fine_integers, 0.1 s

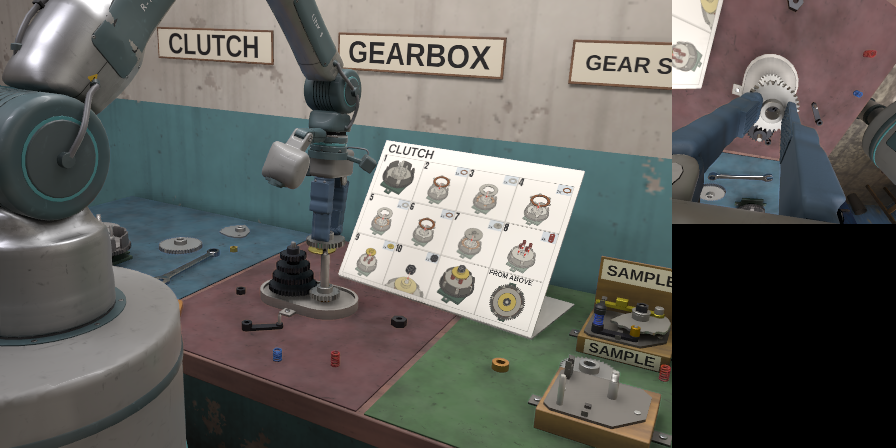R 558 101 144, -11 -3 -99, -95 -28 12, 28. Base. Camera -215 -680 497, 69 66 -29, 70 -71 2
55807,10057,14370,24407,-18248,-1071,2776,0,0,0

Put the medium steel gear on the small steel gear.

55773,10072,12542,24417,-18253,-1060,0,7,15,1
